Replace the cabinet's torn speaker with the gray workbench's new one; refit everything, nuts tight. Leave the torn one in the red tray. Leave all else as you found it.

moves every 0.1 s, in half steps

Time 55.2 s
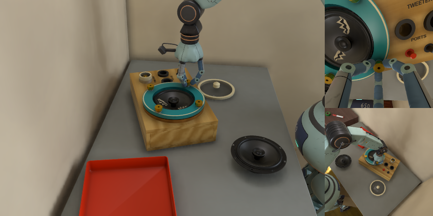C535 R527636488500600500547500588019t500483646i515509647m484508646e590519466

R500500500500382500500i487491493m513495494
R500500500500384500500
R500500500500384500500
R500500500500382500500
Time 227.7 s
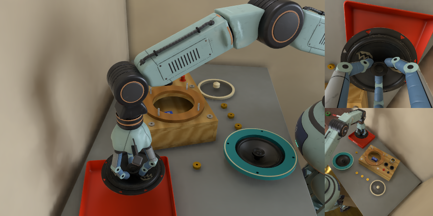C535 R486642389500600500404500529029t500478646i519511646m480511646e564557418

R500506500
R500522500
R502536500
R502542500
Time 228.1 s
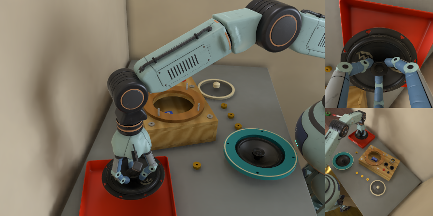C535 R486648389500600500404500529029t500478646i519511646m480511646e563560418

R502538500
R500524500
R500510502m534482476
hold
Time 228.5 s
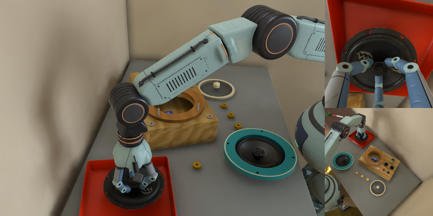C535 R486655389500600500404500529029t500478646i519511646m480512646e562564417

R502492500
hold
hold
R500498502
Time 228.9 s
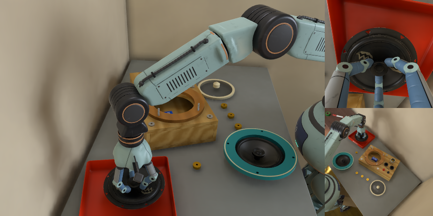C535 R486655389500600500404500529029t500478646i519511646m480512646e562564417

R500502502
R500504500
R502504500
R500494500
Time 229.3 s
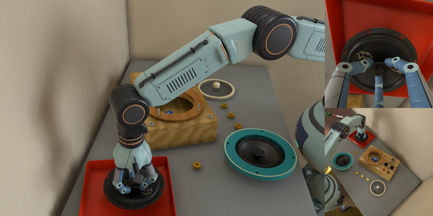C535 R486656389500600500404500529029t500479645i519511646m480512646e562564417

hold
R500494500i465481475
hold
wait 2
Rt500522488i470484481m529485482
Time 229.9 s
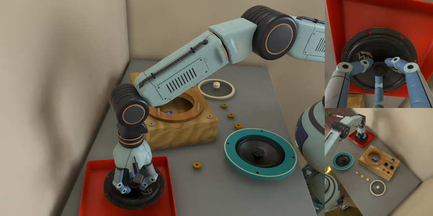C535 R486656389500600500404500529029t500478646i519511646m480512646e562564417

R500500500500498500500t500509497i488493495m512494495
Rt500499500i501500500m499500500
R502496500t500497500i502501500m498501500
R502484500t500496500i504502500m497502500
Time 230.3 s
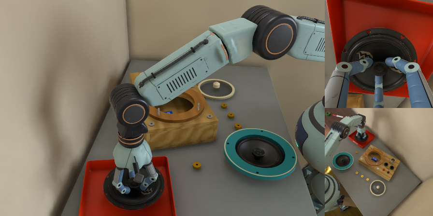C535 R486655389500600500404500529034t500476646i522513647m478513646e562564417

R504468502500502500500t500491500i508504499m493504500
R516464506500500500500t500493500
R534470511i504502500m497502500
R561472520500494500500t500499500
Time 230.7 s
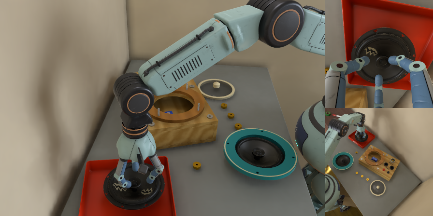C535 R489649390500600500404500529049t500468646i528516646m472516646e565555419

R587474530500492500500
R603478535500492500500
R609482539500492498500
R613484539502492498500
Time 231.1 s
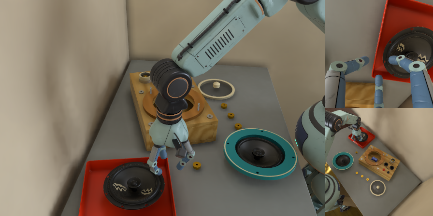C535 R511644397499600499403499522049t500468646i528516647m472516646e577533424

R613488539502492498500
R613490539500490498500
R613492539500490498500
R613496537500492498500
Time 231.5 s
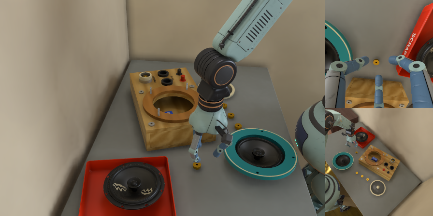C535 R536642406499600499401499516049t500468646i528516647m472516646e592518430

R613500537502492496500
R613504539502492496500
R609506537500492498500
R603506535500492498500
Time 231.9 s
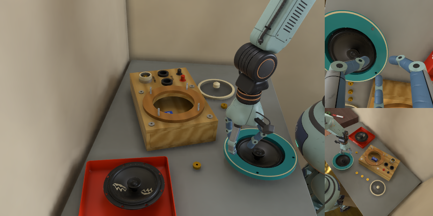C535 R561643414499600500400499509049t500468646i528516647m472516646e605509435

R589508530500492498500
R565508522
R538506513502498498500
R518502508
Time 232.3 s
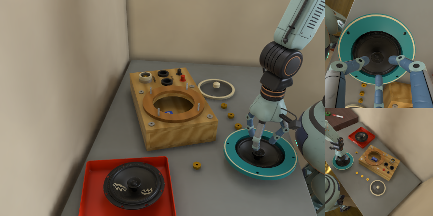C535 R575644419500600500400500505049t500468646i528516647m472516646e612505437

R506500502
hold
hold
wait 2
R498502500
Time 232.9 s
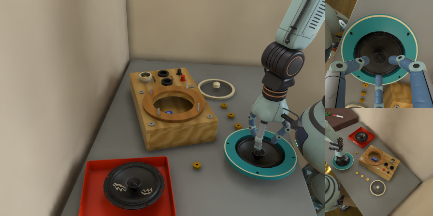C535 R576644419500600500400500505049t500468646i528516647m472516646e612505437

hold
hold
hold
R500514498i499499500
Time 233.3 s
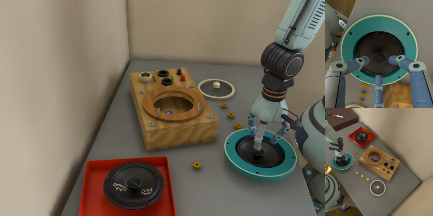C535 R576645419500600500400500505049t500468646i528516647m472516646e612505437

R500528498t500503499i494497498m505497498
R500542500t500500501i499500500m501500500
R500548502t500499501m499500501
R500542500m498501501
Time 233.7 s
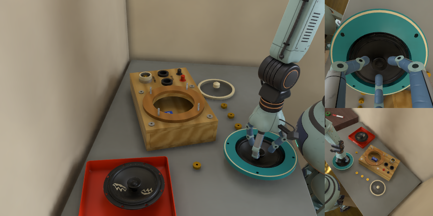C535 R576654419501600500400501505047t500468647i527515646m473516646e603510434

R502530500
R502516500
Ri501500500
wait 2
Rt500505500i496498500m504498500
